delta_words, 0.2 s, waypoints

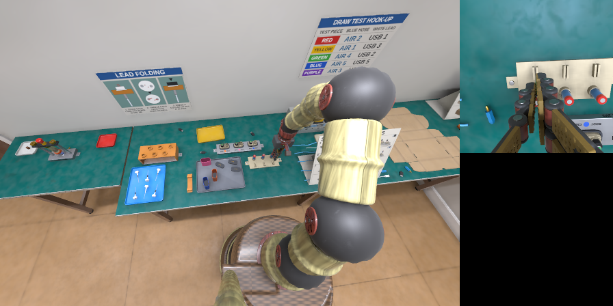R 259 840 477, 0 100 1, -99 0 -12, 0. Base. Camera 930, 0 86 51, 100 0 0

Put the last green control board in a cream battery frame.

R left 20 up 40 away 20 tipaway 0 close 1 B501501500
